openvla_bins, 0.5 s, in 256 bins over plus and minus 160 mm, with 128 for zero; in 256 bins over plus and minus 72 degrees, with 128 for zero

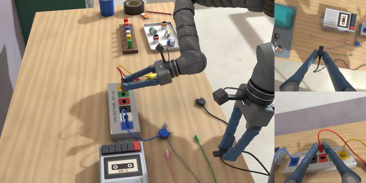R -41 -27 1352, -95 30 10, -10 -58 81, 18. L 217 140 893, -26 80 54, -10 -58 81, 18. Camera 883, -4 -81 -59

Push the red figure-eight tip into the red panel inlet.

129 144 140 128 127 130 20 128 128 128 128 128 128 0
